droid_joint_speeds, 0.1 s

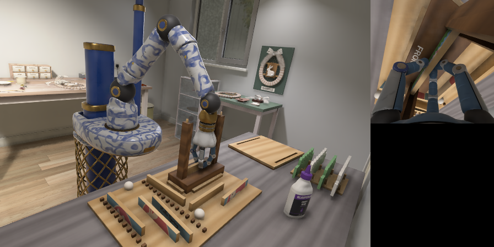R joints -24 31 -12 113 11 36 4, 468 109 868, 0 1 -100, 100 1 0, 8, tips 0 -17 146, 6 7 144, -7 7 143. Torso joints 530. Base. Camera 908 -501 1277, -64 71 -31, 71 69 11

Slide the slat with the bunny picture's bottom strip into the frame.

[0.00, 0.00, 0.00, 0.00, 0.00, 0.00, 0.00, 0.95, 0.000, -0.031, 0.010, 0.020, 0.011, 0.010, -0.020, 0.011, 0.010, 0.000, 0.000, 0.000, 0.00]
